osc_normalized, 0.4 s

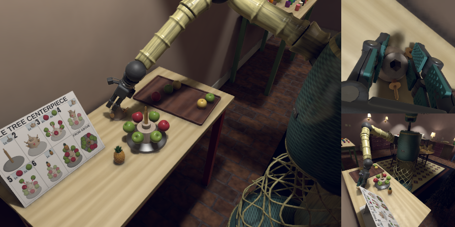R 947 -109 78, 51 -3 -86, -4 -100 1, 37. Camera 514 808 866, 13 -75 -65, -98 -20 3

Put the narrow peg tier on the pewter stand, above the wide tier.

[0.002, -0.001, 0.002, 0.000, 0.000, 0.000, 0.47]
